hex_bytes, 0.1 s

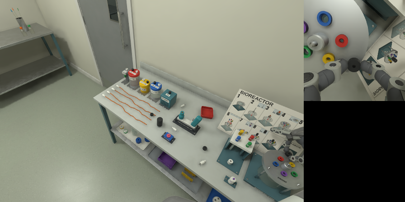R 680 706 332, 0 100 0, 9 0 100, 22, tips 0 -24 176, 30 125 157, 0 21 178, -30 125 157. Base. Camera 878, 0 72 70, 100 0 0

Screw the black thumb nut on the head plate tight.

8008008007FF7FBAAAF378008168028008008008007EA803800800800800800800
